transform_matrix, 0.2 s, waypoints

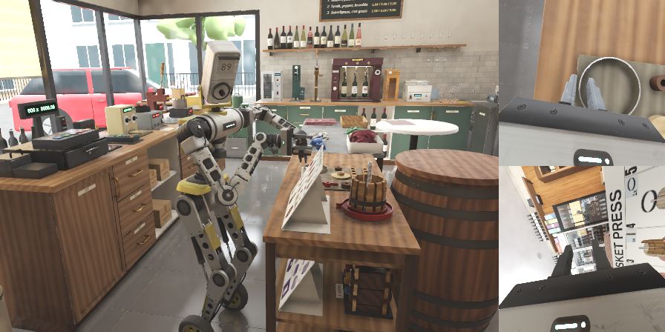R 488 11 327, 98 18 1, 1 2 -100, 35. L 263 617 70, -9 56 -82, 99 15 0, 20. Base. Camera 912 -1364 645, -44 85 -28, 89 45 -2
right matrix: 0.181 0.006 0.983 0.488 -0.983 0.017 0.181 0.011 -0.016 -1.000 0.009 0.327; gripper: 0.035
left matrix: -0.124 0.988 -0.090 0.263 0.815 0.153 0.558 0.617 0.565 -0.004 -0.825 0.070; gripper: 0.020
base: 0.000 0.000 0.000

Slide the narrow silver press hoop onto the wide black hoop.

right matrix: 0.181 0.006 0.984 0.488 -0.983 0.017 0.181 0.010 -0.016 -1.000 0.009 0.327
left matrix: -0.122 0.989 -0.088 0.262 0.816 0.151 0.558 0.620 0.565 -0.003 -0.825 0.064
